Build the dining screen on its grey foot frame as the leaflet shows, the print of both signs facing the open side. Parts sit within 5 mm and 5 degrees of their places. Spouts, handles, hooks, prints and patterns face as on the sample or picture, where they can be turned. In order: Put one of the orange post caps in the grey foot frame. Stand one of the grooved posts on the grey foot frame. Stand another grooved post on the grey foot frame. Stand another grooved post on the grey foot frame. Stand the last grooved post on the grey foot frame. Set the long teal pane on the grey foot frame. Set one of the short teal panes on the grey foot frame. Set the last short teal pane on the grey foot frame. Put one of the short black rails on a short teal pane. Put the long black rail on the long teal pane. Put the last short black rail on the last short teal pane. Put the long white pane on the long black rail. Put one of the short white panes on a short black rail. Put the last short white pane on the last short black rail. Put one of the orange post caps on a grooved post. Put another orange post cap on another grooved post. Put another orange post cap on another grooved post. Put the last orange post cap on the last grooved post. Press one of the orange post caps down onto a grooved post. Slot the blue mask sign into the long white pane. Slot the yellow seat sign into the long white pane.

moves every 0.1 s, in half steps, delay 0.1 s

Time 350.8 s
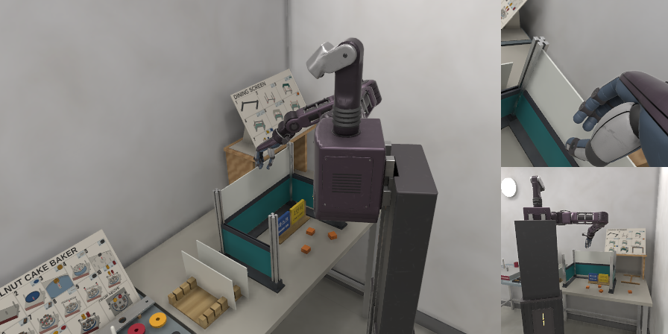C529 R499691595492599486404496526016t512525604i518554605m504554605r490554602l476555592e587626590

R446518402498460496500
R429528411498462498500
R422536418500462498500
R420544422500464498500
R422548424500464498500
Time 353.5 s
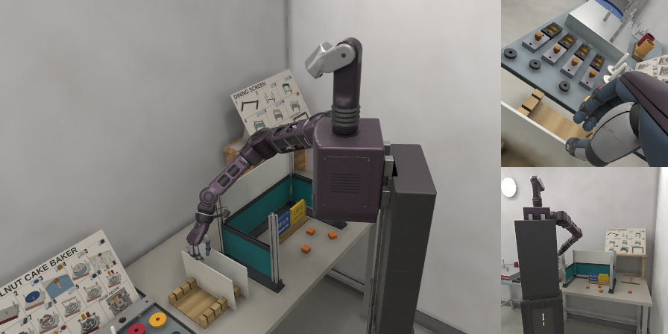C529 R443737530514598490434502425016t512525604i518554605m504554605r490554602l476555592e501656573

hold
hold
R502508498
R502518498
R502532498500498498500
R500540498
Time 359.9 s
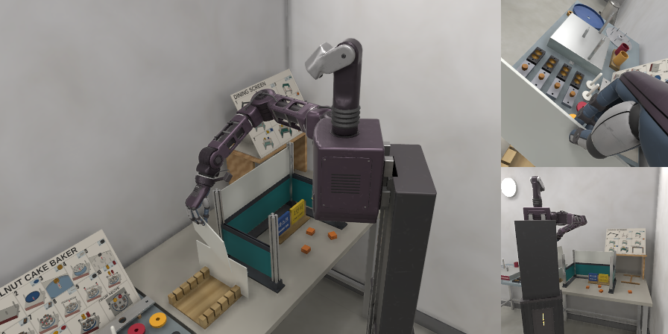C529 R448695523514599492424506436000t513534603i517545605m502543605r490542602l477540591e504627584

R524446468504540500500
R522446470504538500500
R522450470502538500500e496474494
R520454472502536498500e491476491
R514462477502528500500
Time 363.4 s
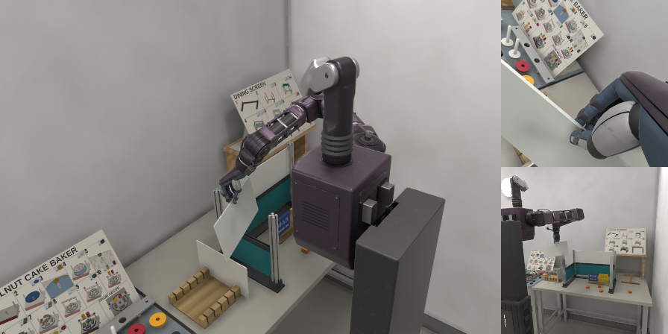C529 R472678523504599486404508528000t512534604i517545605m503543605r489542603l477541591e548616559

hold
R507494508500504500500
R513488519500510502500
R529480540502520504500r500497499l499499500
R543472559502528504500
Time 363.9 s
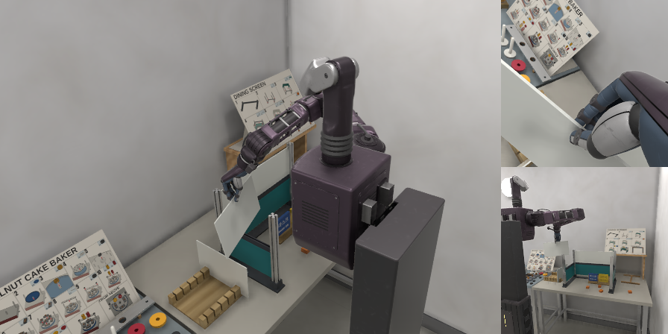C529 R474677526503599486405507532000t512534604i517545605m503543605r489542603l477541591e550616559

R554466574502534504500
R559462584502538504500
R559462588504540506500e594496491
R559466586504540506500e583500486
R559470586504540506500e577504482
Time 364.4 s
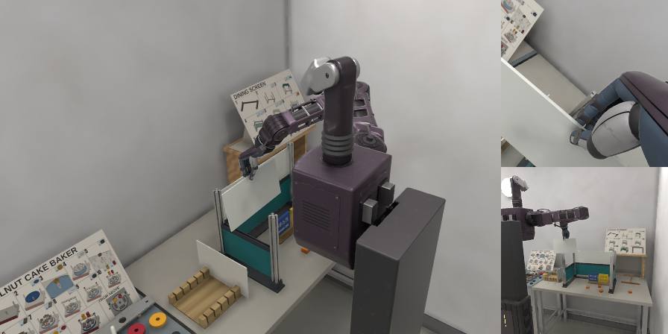C529 R487669545495599489419502559000t512534604i517545605m503543605r488541603l476540592e570616558

R559474588502542504500e575510482
R559480588502540504500e569512481
R559484588504540504500e559514481
R559488590504540506500e553516480
R561490590504542506500e545516481
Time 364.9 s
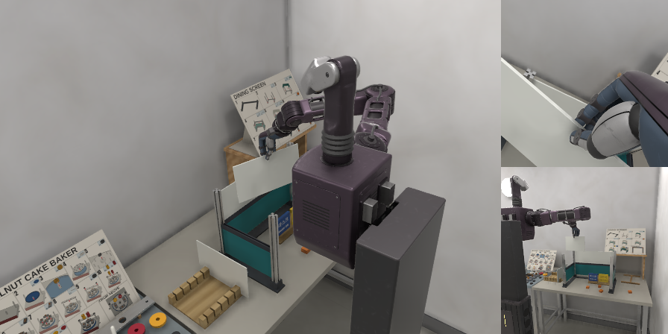C529 R502664568487599494444498583000t512534604i517545605m503543605r488541603l476540592e587618554

R561494590504542506500e541514481
R561496590504542504500
R559498590504540504500
R559498590504540506500
R559498590504540506500
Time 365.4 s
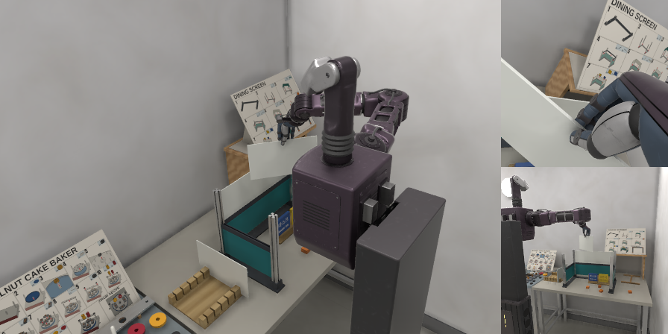C529 R517663591482598502476494597000t512534604i517545605m503543605r488541603l476540592e596621550

R559498588504540506500
R561498590504540504500
R559500590502540504500
R559498590504540506500
R559498590504540506500t500525487i499481490m501494497l501500500
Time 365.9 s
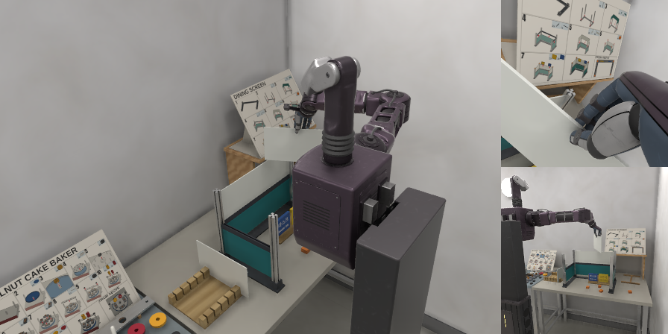C529 R532663614480597510509491599000t512534604i517545605m503543605r488541603l476540592e597622549

R559498590504542504500e473490512
R557496588504540504500e463486517
R555496584504538504500i498483491
R548496575504534504500
R534498554504526504500
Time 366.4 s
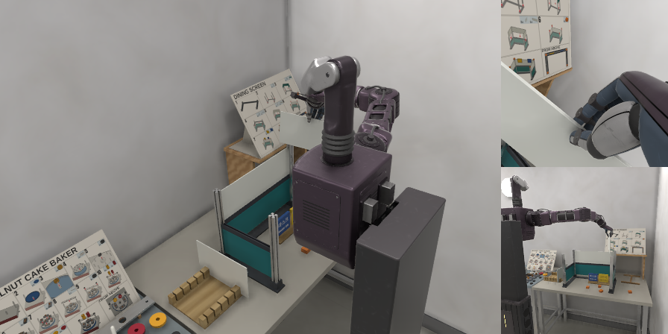C529 R547663636481596519542490590000t512533604i518544605m504544605r488542603l477541592e591620553

R521496535504516502500
R509496513502508500500
hold
hold
hold
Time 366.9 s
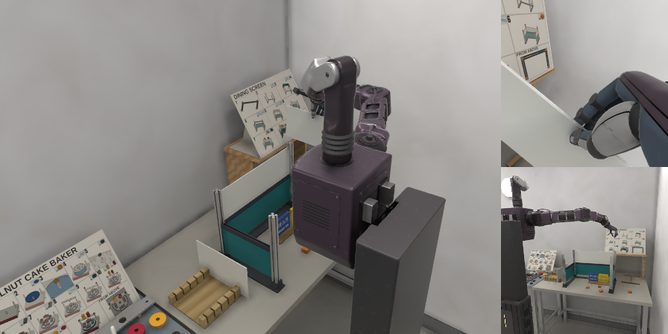C529 R551663643482596523551490585000t512533604i518545605m504544605r488542603l477541592e585620555

hold
hold
hold
Rm500495497r501497499l501498499
R498496496
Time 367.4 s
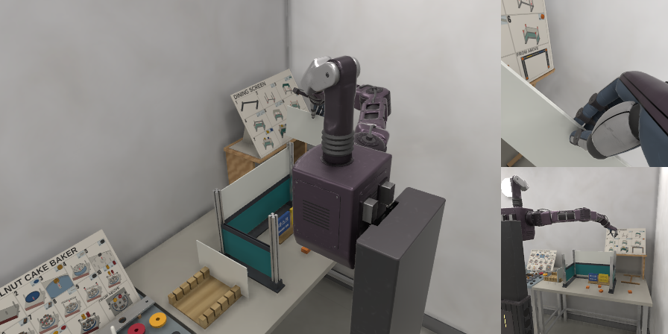C529 R551663643482596523551489585000t512533604i518545605m504544605r488542603l477541592e585620555

hold
hold
hold
R500500494500502502500
R501502492498504502500
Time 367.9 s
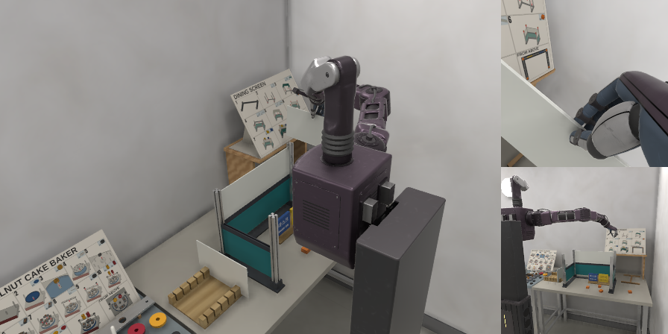C529 R551663643482596523551489585000t512533604i518545605m503543605r489541603l477540591e585620555

R503506490496506500500
R503508490496508500500
R503512490
R503516492498504502500
R503518492
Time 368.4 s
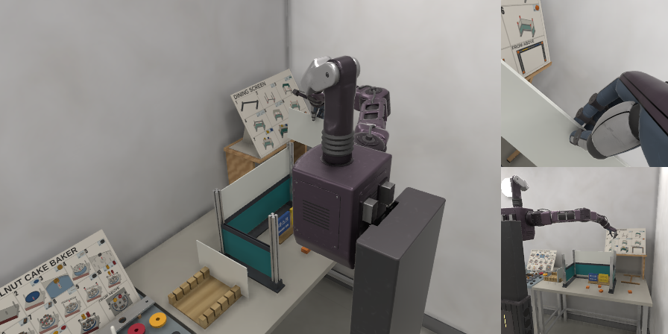C529 R552666641482596521555492583000t512533604i518545605m503543605r489541603l477540591e585620555

R503516492
R503512492
R505506492502500500500
R503500492
R505498492
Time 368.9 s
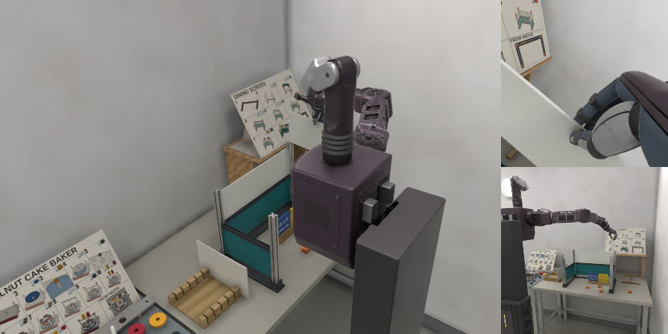C529 R553670640482596521556492583000t512533604i518545605m503544605r489541603l477540591e586622555

R506496494m501495498r501496498l500499499
R508496493
R506498496
R508498497
R508498499
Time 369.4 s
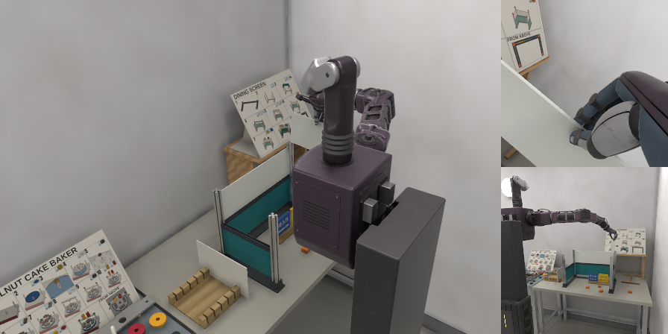C529 R554670640482596522556492583000t512533604i518545605m504543605r489541603l477540591e588622554

R508498499
R508498499
R510498497
R508498495
R506498494
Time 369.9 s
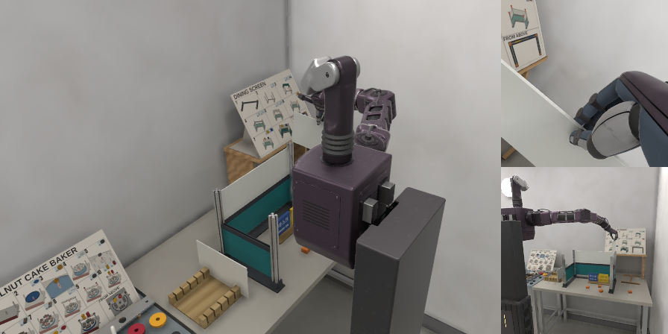C529 R557670640481596522556492583000t512533604i518545605m504543605r489541603l477540591e589622554

R503500492498500498500
R502502494498500496500
R498504496498500496500
R494504500496500496500
R492506501496500494500
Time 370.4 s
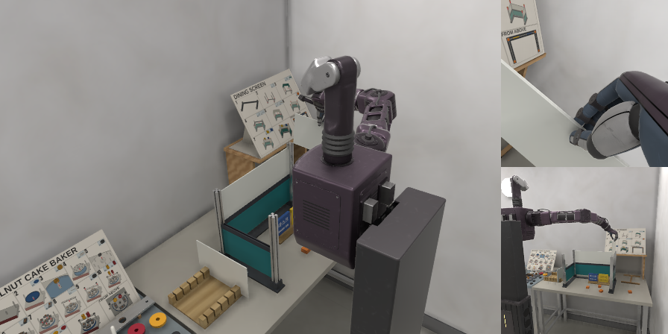C529 R557671640483597520556492583000t512533604i518545605m504543605r489541603l477540591e589622554

R492506503496500494500
R494504500
R496500500498500498500
hold
R498498496t500525488l502499500
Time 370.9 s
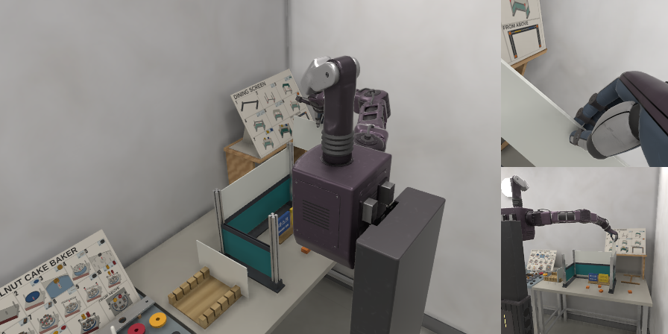C529 R556673641486598517555493583000t512533604i518545605m504543605r489541603l477540591e585622555

hold
hold
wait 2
R498498498
R498498498500500498500
R496500500
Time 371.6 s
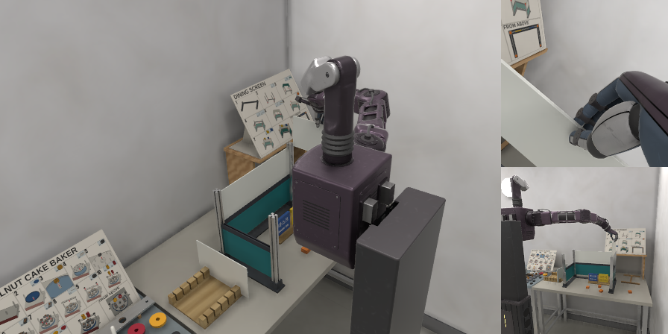C529 R556673641486598517555493583000t512533604i518545605m504543605r489541603l478540591e584622555

R496500500r502495498l500499499
R494500500500500498500
R494500500
R496502498500498498500
R494504496
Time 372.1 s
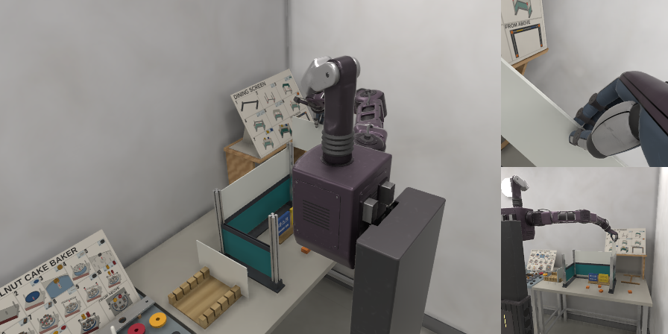C529 R555673642488598516555493583000t512533604i518545605m504543605r490540603l477539590e582622556

R493508492
R491510493
R491512491
R493512492e490498501
R496516494
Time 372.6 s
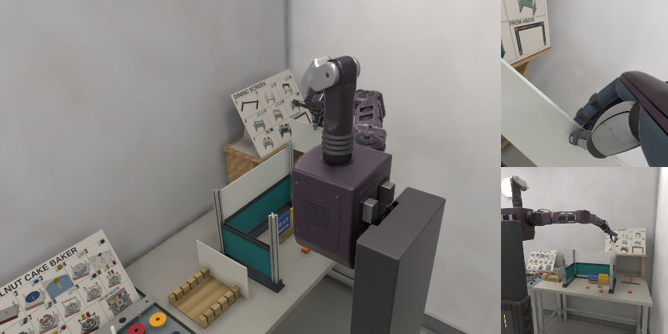C529 R553676642488598516555493583000t512533604i518545605m504543605r490540603l477539590e581623556

R500518498
R504524502
R506524504
R506526504
R502534502
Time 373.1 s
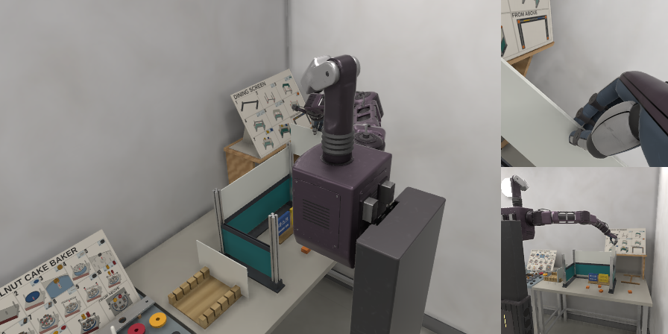C529 R553682642488598516555493583000t512533604i518545605m504543605r490540603l477539590e579624557

R500544498
R498550496
R498554494
R496554494
R497554492
